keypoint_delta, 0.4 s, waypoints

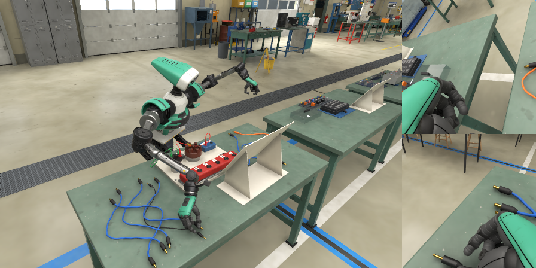R 12 887 765, 42 85 -33, -64 2 -77, 7, tips 15 31 124, 16 63 125, 6 43 74, -10 40 66, -21 39 59. L 399 648 1809, 0 100 0, -99 0 11, 16, tips 18 -25 106, 17 -68 108, 6 -44 74, -10 -40 66, -21 -39 60. Base. Camera 917, 2 48 88, 100 -4 0

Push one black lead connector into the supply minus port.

R503500498496500495501500503t501506499i501496499m500500500r500500499l500500500 L500500500496500500505500500t500500500i500500500m500500500r500500500l501500499
